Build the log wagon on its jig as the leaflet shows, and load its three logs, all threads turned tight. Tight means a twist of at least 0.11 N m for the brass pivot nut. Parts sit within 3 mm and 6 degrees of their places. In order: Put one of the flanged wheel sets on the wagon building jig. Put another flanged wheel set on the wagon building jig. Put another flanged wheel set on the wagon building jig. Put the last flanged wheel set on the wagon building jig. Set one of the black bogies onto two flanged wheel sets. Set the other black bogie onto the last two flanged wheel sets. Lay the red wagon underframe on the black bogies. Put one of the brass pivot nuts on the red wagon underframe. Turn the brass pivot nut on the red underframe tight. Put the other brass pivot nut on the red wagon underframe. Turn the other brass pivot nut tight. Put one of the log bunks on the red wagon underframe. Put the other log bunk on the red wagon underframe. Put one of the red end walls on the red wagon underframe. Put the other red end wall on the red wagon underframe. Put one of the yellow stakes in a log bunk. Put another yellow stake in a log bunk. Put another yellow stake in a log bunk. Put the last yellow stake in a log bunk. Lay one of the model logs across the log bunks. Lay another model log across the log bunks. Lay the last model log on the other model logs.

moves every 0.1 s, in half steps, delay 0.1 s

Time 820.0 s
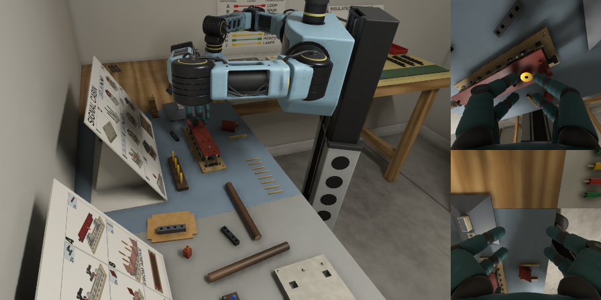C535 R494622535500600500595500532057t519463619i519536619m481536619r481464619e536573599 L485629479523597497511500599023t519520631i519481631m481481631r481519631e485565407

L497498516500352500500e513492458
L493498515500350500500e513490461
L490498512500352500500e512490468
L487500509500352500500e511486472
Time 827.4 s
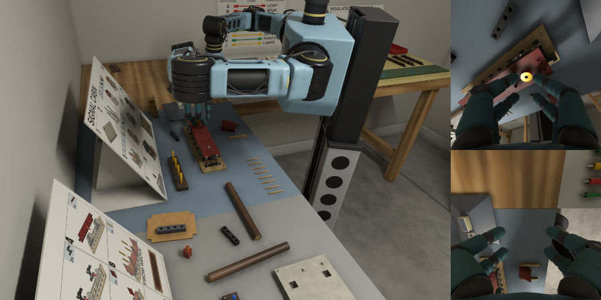C535 R494622535500600500595500532057t519463619i519536619m481536619r481464619e536573599 L485629479523597495522500598022t518519631i519481631m481481631r481519631e485564407

L497498516500352500500
L494500513500352500500e513488464
L491500513500352500500
L487500509500352500500
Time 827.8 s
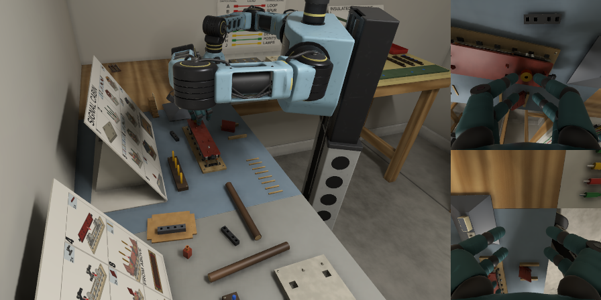C535 R494622535500600500595500532057t519463619i519536619m481536619r481464619e536573599 L484629482519597513443500582022t518519631i519481631m481481631r481519631e487564400

L486498507501352498500
L485498503501352498500
L484498500500350500500
L485500495500350500500
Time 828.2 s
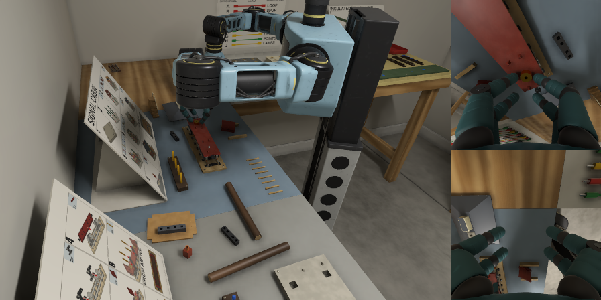C535 R494622535500600500595500532057t519463619i519536619m481536619r481464619e536574599 L481629483503597523401500514022t518519631i519481631m481481631r481519631e488561396

L485500493502352501500
L487500491500364503500e492486522
L491500489499378502500e489488531
L492500491500402500500e491492529
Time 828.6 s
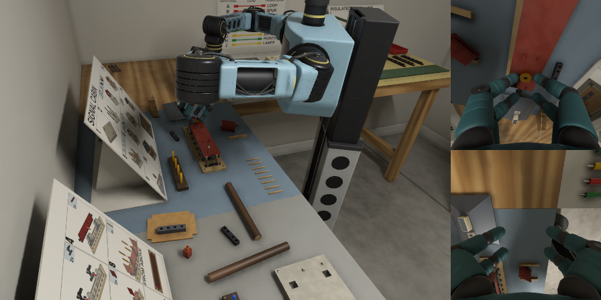C535 R494622535500600500595500532057t519463619i519536619m481536619r481464619e536574599 L478629483485597518422500437022t518519631i519481631m481481631r481519631e488559398

L497502492500426500500
L498502493502454501500
L501502496
hold
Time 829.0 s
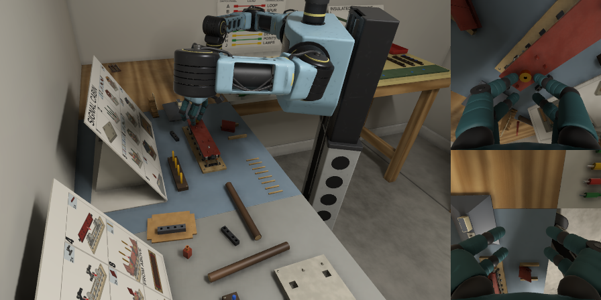C535 R494622535500600500595500532057t519463619i519536619m481536619r481464619e536573599 L477629481479597510459500409022t518519631i519481631m481481631r481519631e487558401

hold
hold
hold
L502500501500504500500t500495500i500505500m500504500r500495500
L502502501500510500500
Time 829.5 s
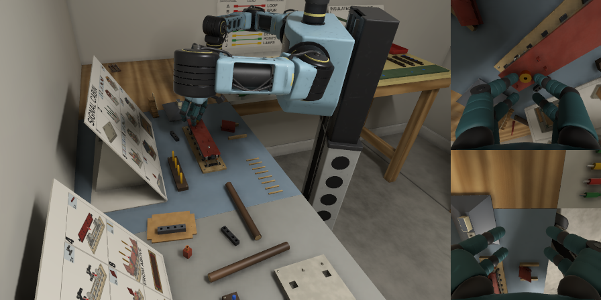C535 R494622535500600500595500532057t519463619i519536619m481536619r481464619e536573599 L477629481478597509462500407022t518519631i519481631m481481631r481519631e487559401

L503502503500522500500t500498500i500502500m500502500r500498500
L505502504500534500500t500498499i500505499m500504499r500496499
L506502505500556500500t500494498i500510497m500508497r500492497
L508502507500580500500t500492497i500512495m500511496r500489495
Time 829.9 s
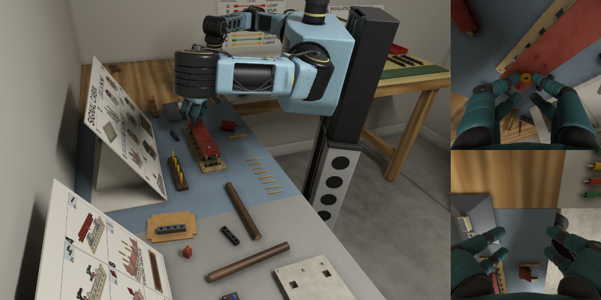C535 R494622535500600500595500532057t519463619i519536619m481536619r481464619e536573599 L477630482479597512451500413015t519516631i519484631m481485630r481514631e487559401

L512502508500608500500e508502475
L515500507500630500500t500492497i500511496m500506498r500494498
L519500506501644498500t500493498r500497500
L520500504501650498500i500510497m500502500r500498500
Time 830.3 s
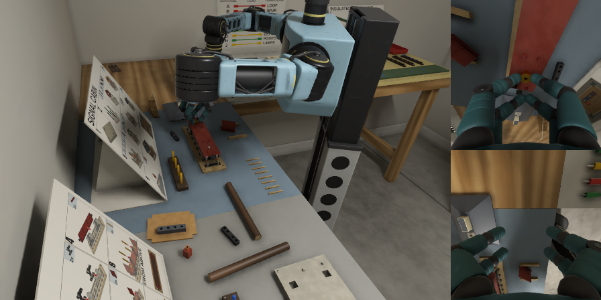C535 R494622535500600500595500532057t519463619i519536619m481536619r481464619e536573599 L479630484492597521407500464013t519514630i519485630m481493628r481507628e488560397

L521500500503652500500t500494498i500509497m500501500r500499500
L521500497503652500500
L521500491503652500500t500495498i500507497m500499500r500501500e493512518
L518500489501654498500t500496499i500506498r500502501
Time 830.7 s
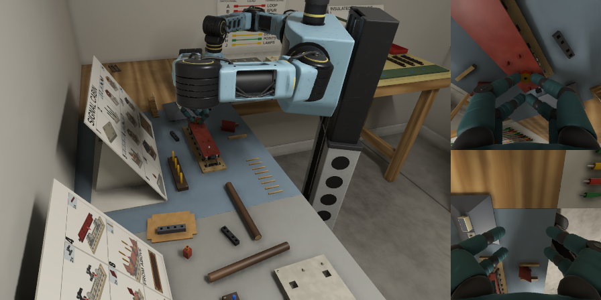C535 R494622535500600500595500532057t519463619i519536619m481536619r481464619e536573599 L482630484508597521407500536013t519514630i519485631m481493628r481507628e488562397

L514500483501654498500m500498501
L513500482501654498500
L509500481501652498500m500499500
L504500480501652498500
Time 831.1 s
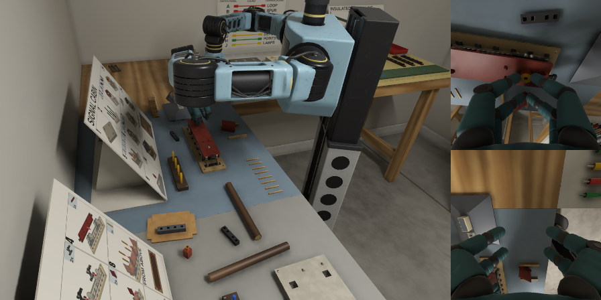C535 R494622535500600500595500532057t519463619i519536619m481536619r481464619e536573599 L485630481522597508466500594014t519515631i519485631m481491629r481508629e486564401

L501500480501652498500
L496500480501652498500t500497499i500506498m500499500r500501500e490496545
L493500481500652500500e493488539
L489500482500652500500
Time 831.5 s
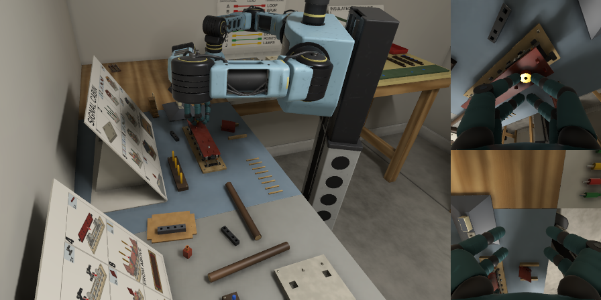C535 R494622535500600500595500532057t519463619i519536619m481536619r481464619e536573599 L484630478521597489547500588014t519515631i519485631m481490629r481509629e484565408

L486500488500652500500t499496499
L485500490498652499500t499495499i501507498m500502500r500499500
L484500494498652499500r500498499
L481500497500652500500
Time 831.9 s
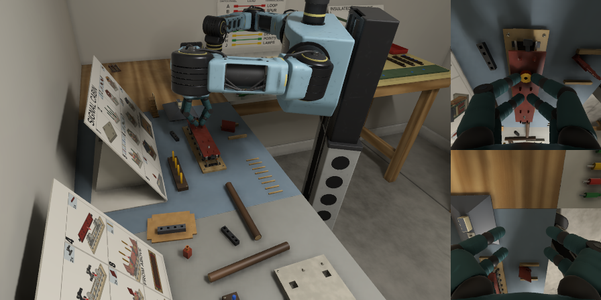C535 R494622535500600500595500532057t519463619i519536619m481536619r481464619e536573599 L482630476506597477597500523014t518515631i519485631m481491629r481509629e484563413

L483500501500652500500i501507498m500499500r500499500
L483500504500652500500t500497499i501505499r500502501e503482487
L485502508500652500500t500498499i501504499m500497501r500503501
L488502511500650500500i501503499m500497501r500504501
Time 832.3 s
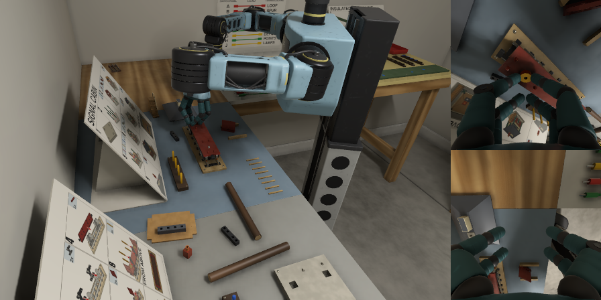C535 R494622535500600500595500532057t519463619i519536619m481536619r481464619e536573599 L478630476486597481582500442014t518515631i519485631m481491629r481509629e484561412

L492502512500636500500t500498499i501503499m500497501
L495502512500618500500i501502499m500499500
L498500509500590500500t500499500i500501500m500501500r500499500
L500500506500562500500t500501500i500499500m500500499r500499499
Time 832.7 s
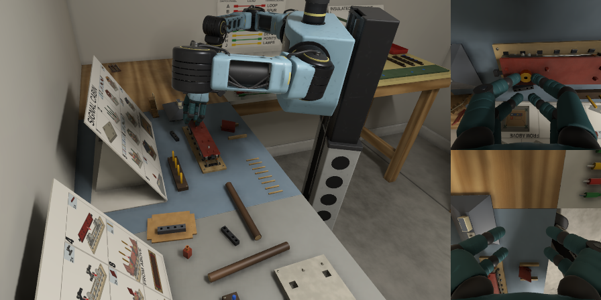C535 R494622535500600500595500532057t519463619i519536619m481536619r481464619e536573599 L476630479477597495521500402015t519515631i519484631m481488630r481512630e485559407

Lt500504500i500497500m500498500r500502500
L503498500500508500500t500504500i500497500m500497500r500503500
L503496497500482500500
L502494494500462500500i500498500
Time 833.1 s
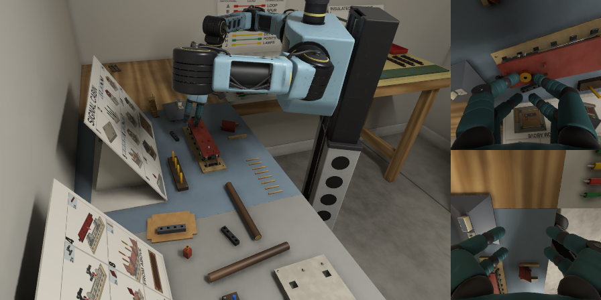C535 R494622535500600500595500532057t519463619i519536619m481536619r481464619e536573599 L476630479476597500502500400020t519518631i519482631m481487629r481513629e486559405

L505494491500436500500m500497500r500503500
L506496487500414500500m500496501r500504501
L509498487499388502500m500496501r500504501
L510498485499370502500r500504501e494502534
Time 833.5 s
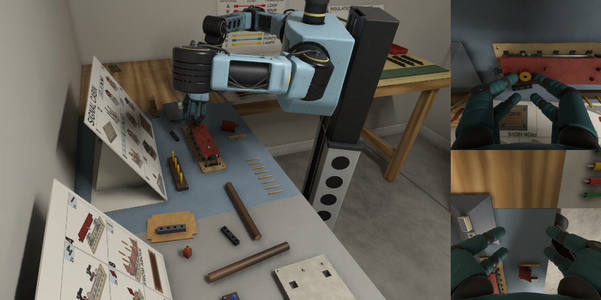C535 R494622535500600500595500532057t519463619i519536619m481536619r481464619e536573599 L477629478478597491538500407022t519519631i519481631m481484630r481516630e485559407

L513498488499358502500m500498501
L516498487499354502500r500502501
L519498493500352500500
L521500494500352500500
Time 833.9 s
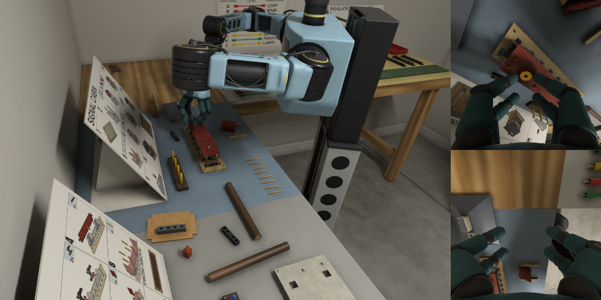C535 R494622535500600500595500532057t519463619i519536619m481536619r481464619e536573599 L479629476491597478592500460023t519519631i519481631m481481631r481519631e484560412

L520500499499352502500
L520500501499352502500
L519500506499352502500
L516500509499352502500
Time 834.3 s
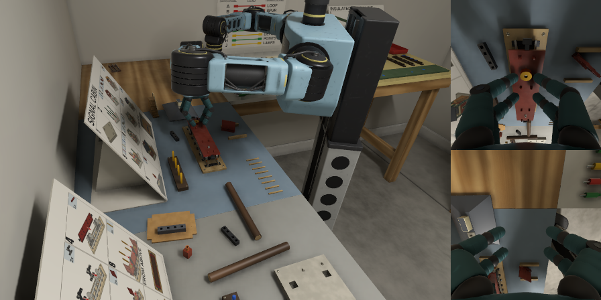C535 R494622535500600500595500532057t519463619i519536619m481536619r481464619e536573599 L482629476510597478591500541023t519519631i519481631m481481631r481519631e484562413

L514500512500352500500e505504470
L512500513500352500500
L508498515500350500500
L504498517500350500500
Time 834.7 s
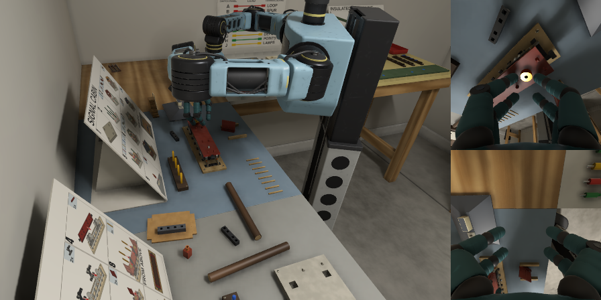C535 R494622535500600500595500532057t519463619i519536619m481536619r481464619e536573599 L485629478522597492532500595023t519519631i519481631m481481631r481519631e484564408

L498498517500350500500
L497500516500352500500
L493500515500352500500
L490500512500352500500e512486468
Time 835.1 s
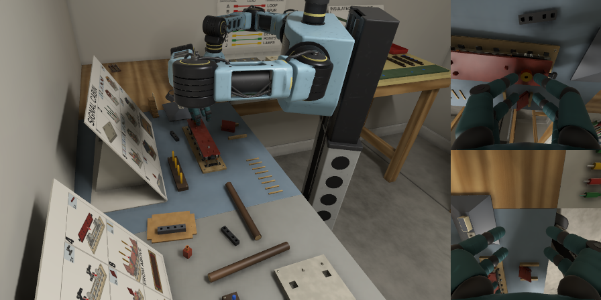C535 R494622535500600500595500532057t519463619i519536619m481536619r481464619e536573599 L484629481520597511452500587023t519519631i519481631m481481631r481519631e486564402

L488498511500352500500e511480475
L486498507500352500500e509480481
L485498503500352500500e506478490
L484498500500350500500
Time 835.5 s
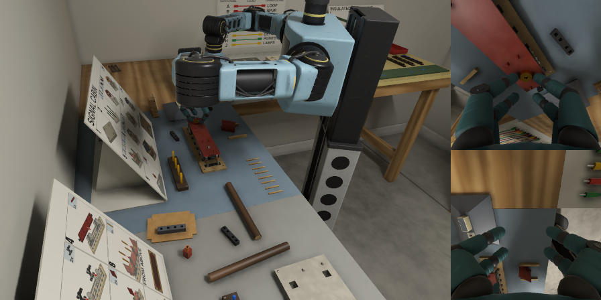C535 R494622535500600500595500532057t519463619i519536619m481536619r481464619e536573599 L482629483505597522403500524023t519519631i519481631m481481631r481519631e488561397

L485500495500350500500
L485500493502352501500
L487500491502364501500
L491500489502378501500
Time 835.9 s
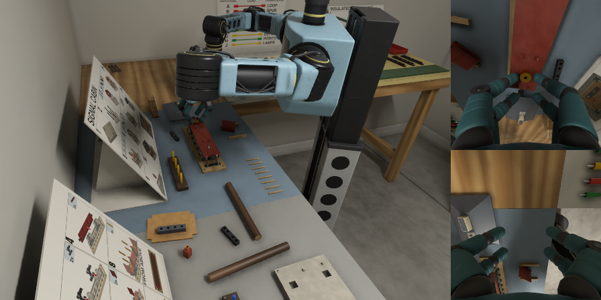C535 R494622535500600500595500532057t519463619i519536619m481536619r481464619e536573599 L478629483487597519417500445023t519519631i519481631m481481631r481519631e488558397

L494500489499402502500
L497502492499426502500e492496525
L500502494500454500500e496494517
hold
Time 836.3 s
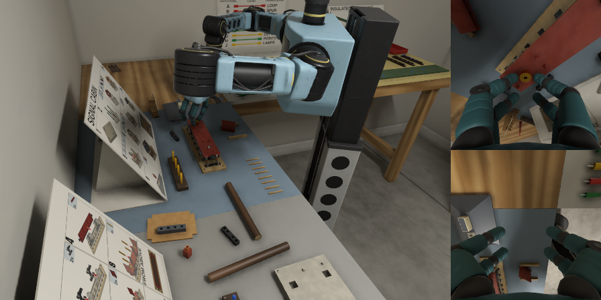C535 R494622535500600500595500532057t519463619i519536619m481536619r481464619e536573599 L477629481479597510456500410023t519519631i519481631m481481631r481519631e487558401

hold
L501500498
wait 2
L502500501500504500500t500495500i500504500m500505500r500495500
L502502501499510502500
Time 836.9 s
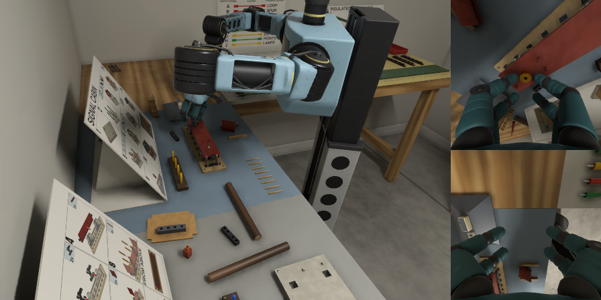C535 R494622535500600500595500532057t519463619i519536619m481536619r481464619e536573599 L477630481478597509462500407023t519519631i519481631m481481631r481519631e487557402

L503502503500522500500i500504500m500504500
L505502504500534500500i500503499m500503499r500496499
L506502505500556500500t500496498i500507497m500507497r500493497
L508502507502580501500t500493497i500511496m500511495r500489495
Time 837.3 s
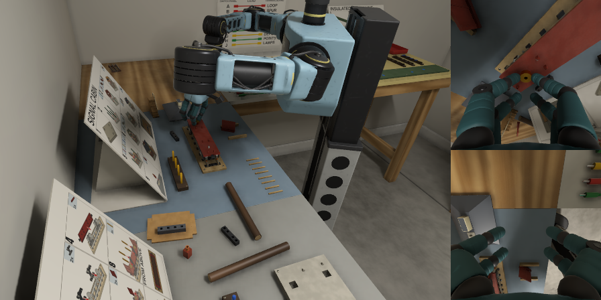C535 R494622535500600500595500532057t519463619i519536619m481536619r481464619e536573599 L477630482479597511454500411016t519516631i519484631m481486631r481515631e487557402

L511502509503608500500i500509497m500508497r500492497
L515500507501630498500t500493498i500510497m500506498r500493498e508506475
L518500507501644498500
L520500504503650500500
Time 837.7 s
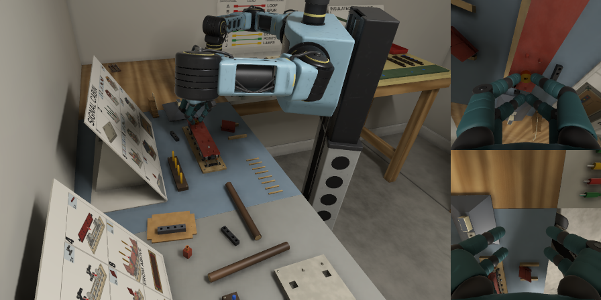C535 R494622535500600500595500532057t519463619i519536619m481536619r481464619e536573599 L479630483488597519416500446013t519514630i519485630m481493628r481507628e488559398

L521500500503652500500t500494498m500502499r500498499
L520500496503652500500t499495498i500508497m500501499r500499499
L519500493501652498500t499496499i500507498m500500501r500501500
L518500489501652498500i500506498m500499500
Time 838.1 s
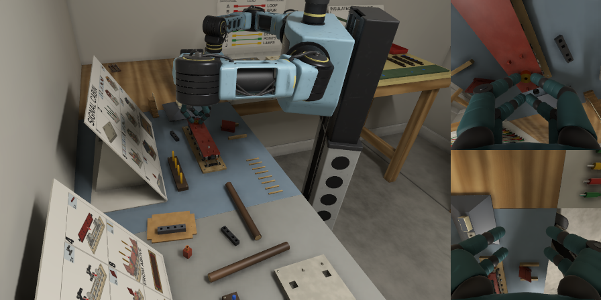C535 R494622535500600500595500532057t519463619i519536619m481536619r481464619e536573599 L482630484506597522404500527013t519514630i519485630m481493628r481507628e488561397

L515500486501652498500e488508532
L513500482501652498500t500496499
L509500481501652498500i500506498r500501500
L504500480501654498500
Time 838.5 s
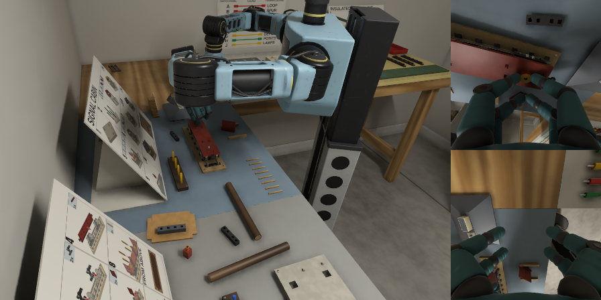C535 R494622535500600500595500532057t519463619i519536619m481536619r481464619e536573599 L484630481521597510456500590014t518514630i519485631m481492628r481507628e486563402

L501500480501654498500
L499500480500654500500
L493500481500652500500i500507498m500501500r500499500
L489500482500652500500e495486533
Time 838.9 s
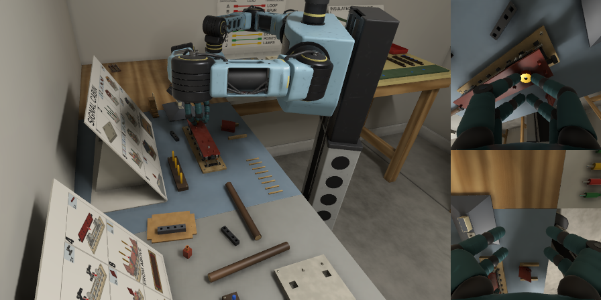C535 R494622535500600500595500532057t519463619i519536619m481536619r481464619e536573599 L485630478522597491538500592014t519515631i519485631m481492628r481508628e484564408

L486500485498652499500
L485500490498652499500i500506498
L482500493498652499500
L483500496500652500500t500497499i500505498m500499501r500501500
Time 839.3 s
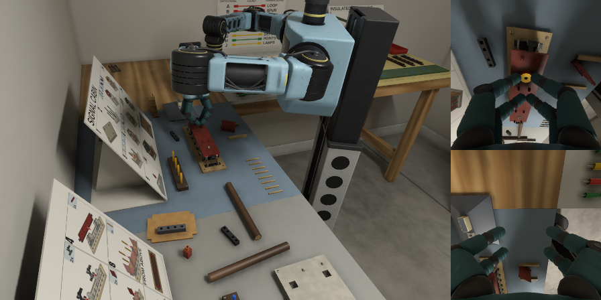C535 R494622535500600500595500532057t519463619i519536619m481536619r481464619e536573599 L482630476508597478595500532014t519515631i519485631m481492628r481508629e484562413

L483500501500652500500
L483500504500652500500
L486500507500652500500m500499500
L488502511500650500500e506484471
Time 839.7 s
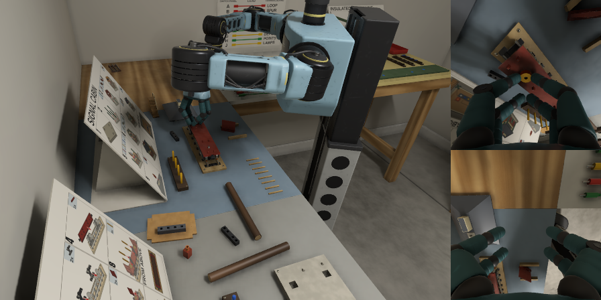C535 R494622535500600500595500532057t519463619i519536619m481536619r481464619e536573599 L479630476488597480587500451014t519515631i519485631m481492629r481508629e484560412

L492502512500636500500
L495500512500618500500i500504499m500501500
L498500509500588500500t500499500i500501500m500501500
L500500506500560500500t500501500i500499500m500499500r500501500
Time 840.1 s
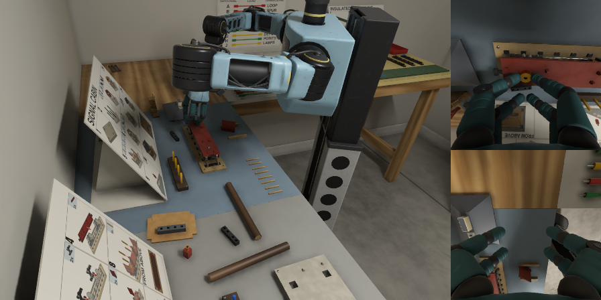C535 R494622535500600500595500532057t519463619i519536619m481536619r481464619e536573599 L477630478477597494527500404014t519515630i519485630m481491629r481509629e485558408

Lt500504500i500497500m500496500r500503500
L503498500500508500500i500497500r500504500
L501496496500484500500
L502494494500462500500i500498500
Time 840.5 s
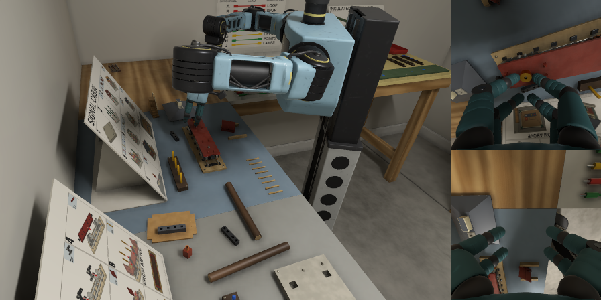C535 R494622535500600500595500532057t519463619i519536619m481536619r481464619e536573599 L476630479476597500502500400019t519517631i519483631m481489629r481511629e486558405

L504494490499436502500i500499500m500496501r500504501
L505496488499414502500m500495501r500505501
L509498487499388502500m500494502r500505502
L510498485500370500500r500504501
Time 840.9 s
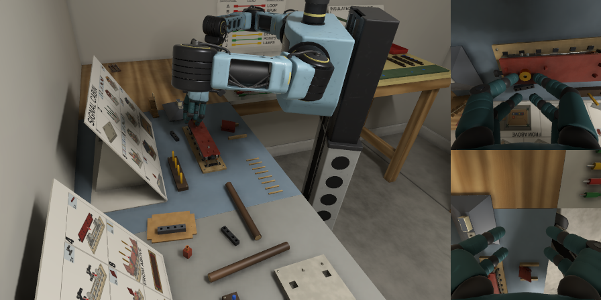C535 R494622535500600500595500532057t519463619i519536619m481536619r481464619e536573599 L477629478477597493531500405022t519519631i519481631m481486629r481515629e485558408

L515498486500358500500m500497501r500503501
L518498489499354502500r500502501
L519500493499352502500e496512520
L521500494499352502500e498512509
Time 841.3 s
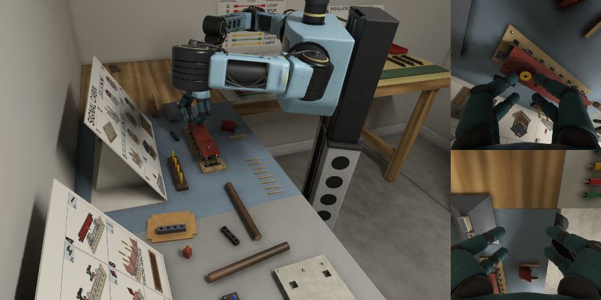C535 R494622535500600500595500532057t519463619i519536619m481536619r481464619e536573599 L479629476489597479587500451022t519519631i519481631m481481631r481518630e484560412

L520500499499352502500e499512502
L520500501499352502500e501510490
L519500506499352502500t500501500
L516498509500352503500
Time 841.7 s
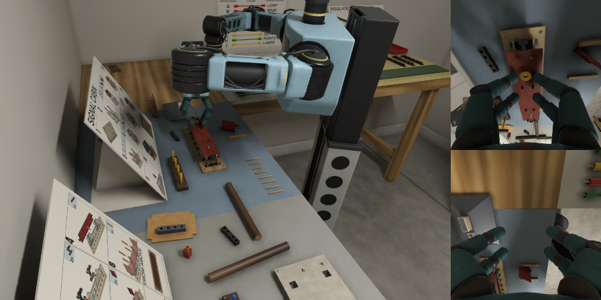C535 R494622535500600500595500532057t519463619i519536619m481536619r481464619e536573599 L482629475508597477595500531022t519519631i519481631m481481631r481519631e484562413

L514498512502352501500
L511498515500352500500
L508500515500350500500
L504500517500350500500e510496461
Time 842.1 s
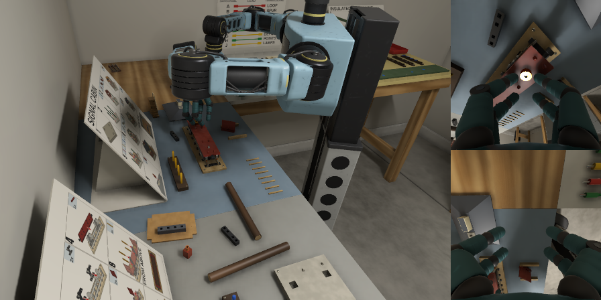C535 R494622535500600500595500532057t519463619i519536619m481536619r481464619e536573599 L484629478521597490542500591023t519520631i519481631m481481631r481519631e484563408

L500500516500350500500
L497498516500352500500
L493498515500352500500
L491498513500352500500
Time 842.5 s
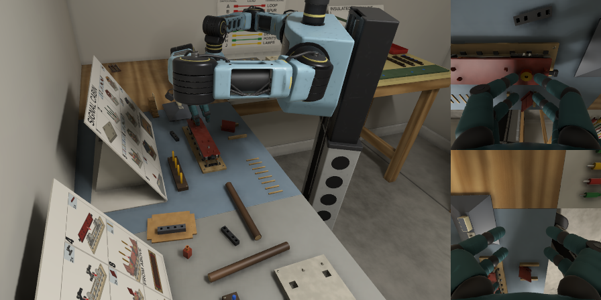C535 R494622535500600500595500532057t519463619i519536619m481536619r481464619e536573599 L484629481521597509461500592023t519520631i519481631m481481631r481519631e486563402

L487500509500352500500
L486500507500352500500
L485500503502352501500
L484498500502350501500
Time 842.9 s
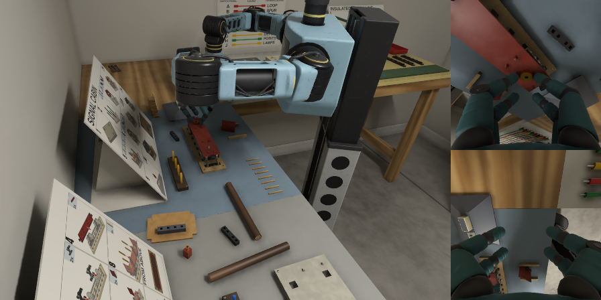C535 R494622535500600500595500532057t519463619i519536619m481536619r481464619e536573599 L482629483505597522403500524023t519520631i519481631m481481631r481519631e488560396

L484498497502350501500e499478507
L485498493500352500500e494478522
L488500490500364500500
L491500489502378501500
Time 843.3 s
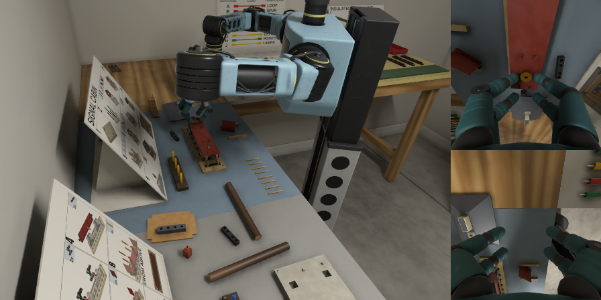C535 R494622535500600500595500532057t519463619i519536619m481536619r481464619e536573599 L479629483489597520412500453023t519520631i519481631m481481631r481519631e488557397

L494502489502402501500
L497502492502426501500
L500502494500454500500
hold
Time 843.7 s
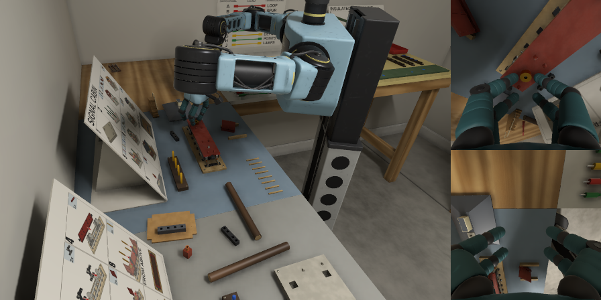C535 R494622535500600500595500532057t519463619i519536619m481536619r481464619e536573599 L477629481479597511453500412023t519520631i519481631m481481631r481519631e487557401

hold
L501500498
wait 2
L501502498
L500502500t500496500i500504500m500504500r500495500
